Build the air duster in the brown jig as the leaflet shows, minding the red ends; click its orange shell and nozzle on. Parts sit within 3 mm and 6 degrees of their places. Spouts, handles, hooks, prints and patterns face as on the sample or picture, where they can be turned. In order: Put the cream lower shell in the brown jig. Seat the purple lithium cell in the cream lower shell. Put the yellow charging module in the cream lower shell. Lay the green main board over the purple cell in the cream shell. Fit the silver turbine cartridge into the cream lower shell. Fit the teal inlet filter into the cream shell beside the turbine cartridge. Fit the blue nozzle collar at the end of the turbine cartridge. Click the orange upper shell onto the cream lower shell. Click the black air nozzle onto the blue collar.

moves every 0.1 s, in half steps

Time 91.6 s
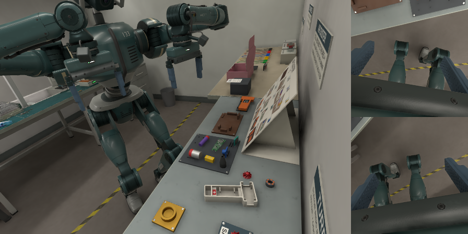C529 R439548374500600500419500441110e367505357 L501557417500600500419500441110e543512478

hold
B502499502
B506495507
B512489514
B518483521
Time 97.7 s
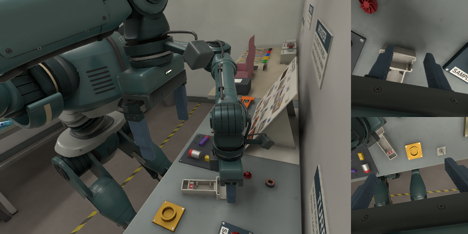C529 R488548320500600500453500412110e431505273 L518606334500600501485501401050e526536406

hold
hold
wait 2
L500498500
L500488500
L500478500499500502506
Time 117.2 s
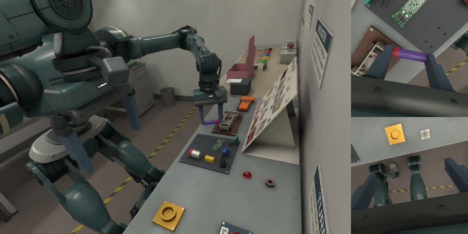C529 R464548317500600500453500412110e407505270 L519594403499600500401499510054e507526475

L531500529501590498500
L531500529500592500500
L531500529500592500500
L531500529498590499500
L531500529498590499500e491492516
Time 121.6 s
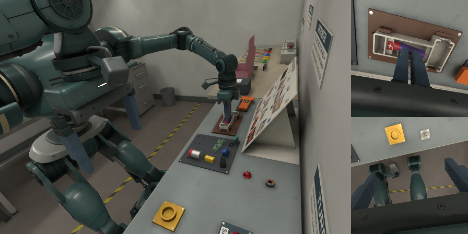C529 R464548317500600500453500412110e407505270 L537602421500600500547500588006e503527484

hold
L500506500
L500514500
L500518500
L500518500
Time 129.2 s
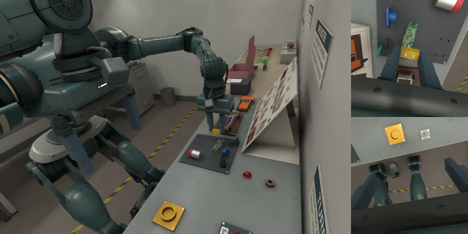C529 R464548316500600500453500412110e407505270 L522594391500600499416501554030e512528462

L551502597502492501500
L548506591500492500500
L543510579500492500500
L529522552
L515528523
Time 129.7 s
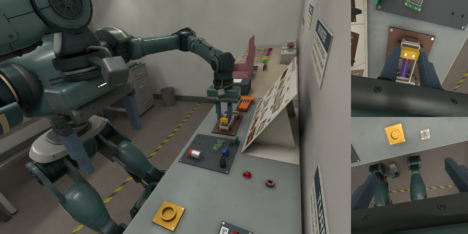C529 R464548317500600500453500412110e407505270 L532598410500600499413500549030e506529478

L503522505
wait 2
L500500500
hold
L499502502
L497504503500498500500
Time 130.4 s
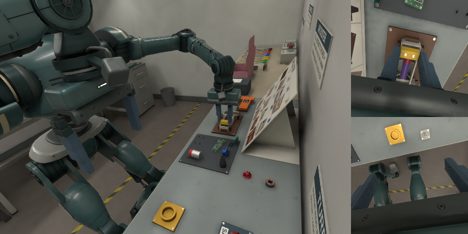C529 R464548316500600500453500412110e407505270 L532600410500600499413500549030e506530478

L497508503
L499510502
L500512500
L498512499e501496498
L500500500
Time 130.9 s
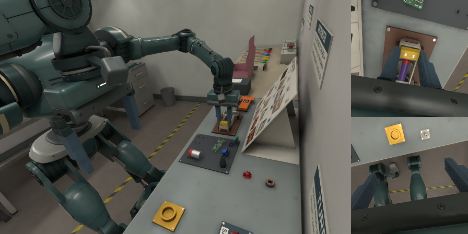C529 R464548317500600500453500412110e407505270 L531601410500600499412501548030e506530478

Le499504502
hold
hold
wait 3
L500502497
L500504497
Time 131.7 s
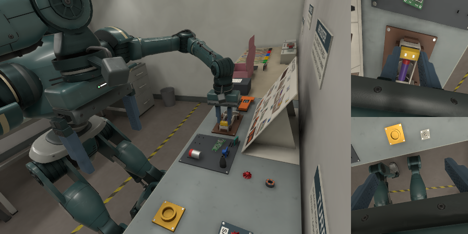C529 R464548316500600500453500412110e407505270 L531601410500600499412500548030e506530478

L500504497
L500502497
hold
L500500500
L499502502
L499506502
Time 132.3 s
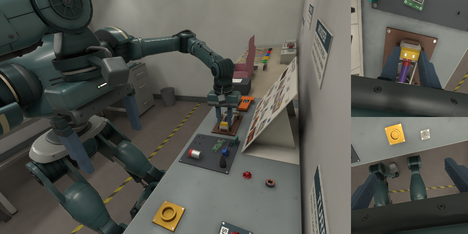C529 R464548316500600500453500412110e407505270 L531602410500600499412500548030e506530478

L500510500
L500510500
hold
hold
hold
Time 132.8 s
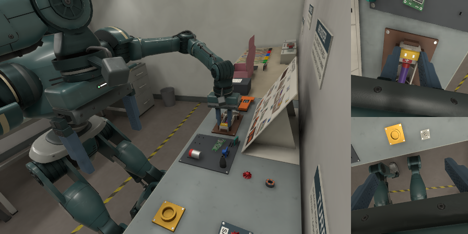C529 R464548316500600500453500412110e407505270 L531604410500600499412500548030e506531478

L500500500500500500509
hold
hold
hold
hold
hold
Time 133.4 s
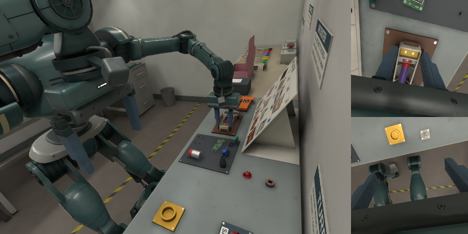C529 R464548316500600500453500412110e407505270 L531604410500600499412500548039e506531478

L500482500
L498464493500502500500
L486460470500506500500
L472470444500510500500
L461484422500514500500
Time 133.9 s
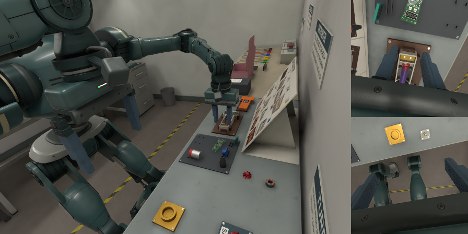C529 R464548316500600500453500412110e407505270 L529597404500600499414500551039e507529475

L457498413503516500500
L463522423503514500500e523506430
L473540445500510500500
L485544471
L492540488
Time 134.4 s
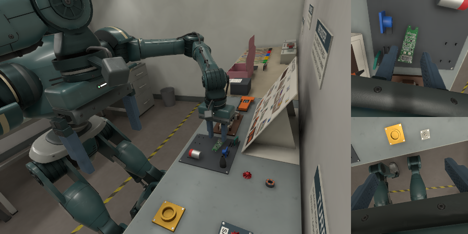C529 R464548316500600500453500412110e407505271 L520603388500600500420500560039e512532460

L500524497
hold
hold
hold
L500500500500500500496
L502504501
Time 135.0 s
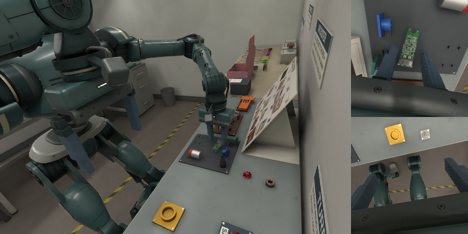C529 R464548316500600500453500412110e407505270 L520606387500600500420500560035e512534459

L503508500500500500494
L503510500
L502508501
L502508501
L502510501
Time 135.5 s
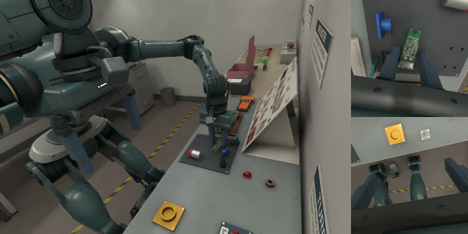C529 R464548316500600500453500412110e407505270 L521608388500600500420500560032e512535459

L500510500
L500510500
hold
hold
hold
L498500499500500500489
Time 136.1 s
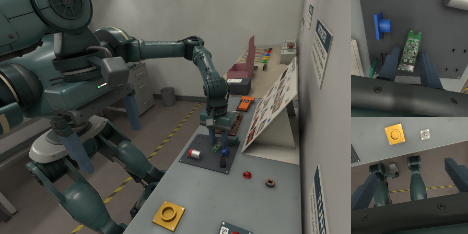C529 R464548316500600500453500412110e407505270 L521610388500600500420500560032e512536459

hold
L500500500
hold
hold
L500500500500500500497
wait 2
L500480500
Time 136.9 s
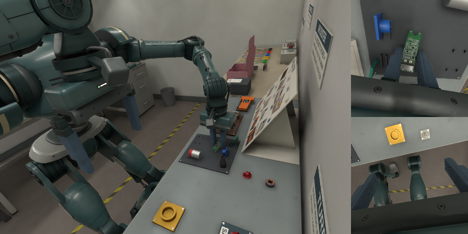C529 R464548316500600500453500412110e407505270 L521609388500600500420500560023e512536459

L500460503
L506442511500498500500
L513442525500496500500
L528458553500494500500
L540482582500490500500
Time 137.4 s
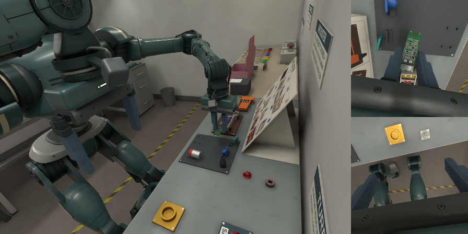C529 R464548316500600500453500412110e407505270 L525597396500600500418500557023e511531465

L547496599500488500500e473484574
L549500600500488500500
L548504594500488500500
L543512585502490501500
L528524556500494500500
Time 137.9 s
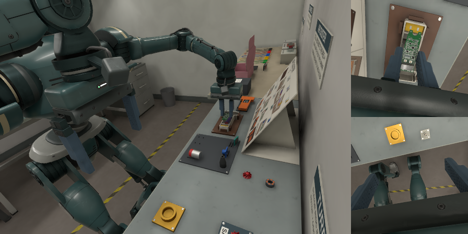C529 R464548317500600500453500412110e407505270 L537598419500600500413500548023e503529483

L512530526
L503522508
L502508501
hold
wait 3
L500502500
